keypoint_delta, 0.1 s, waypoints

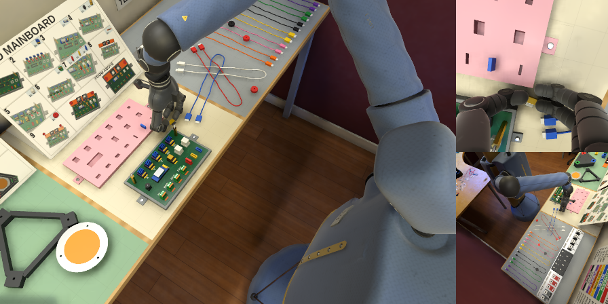R -163 876 644, 1 100 0, 40 -1 92, 10, tips 0 -18 158, 15 13 158, -15 17 160. Base. Camera 1618, 2 85 52, 100 -3 0

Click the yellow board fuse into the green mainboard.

R500491500505501510497501492t500504498i500500500m500496499 B500500499
